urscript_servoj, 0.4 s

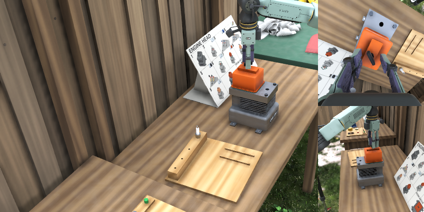R joints 49 110 -65 102 -64 108 15, 655 55 276, 0 0 -100, -74 67 0, 44. Torso joints 618. Base. Camera -441 1065 1088, 73 -39 -56, -53 -84 -11
servoj([0.8479, 1.9216, -1.1395, 1.7823, -1.1146, 1.8897, 0.2538])
rq_move(161)
set_torso([0.618])
set_base([0.000, 0.000, 0.0000])

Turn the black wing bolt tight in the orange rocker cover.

servoj([0.8428, 1.9101, -1.1309, 1.7832, -1.1243, 1.9001, -0.6634])
